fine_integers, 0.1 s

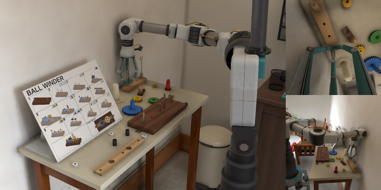R 613 -487 56, 0 0 -100, -35 94 0, 4, tips 0 -7 199, 6 4 199, -10 5 199. Base. Camera 64 1324 869, 23 -88 -43, -97 -25 1
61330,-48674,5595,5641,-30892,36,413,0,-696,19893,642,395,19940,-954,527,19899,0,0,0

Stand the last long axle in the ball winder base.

61355,-48690,5543,5641,-30889,39,0,0,-370,19766,133,164,19733,-356,215,19705,-20,6,-3
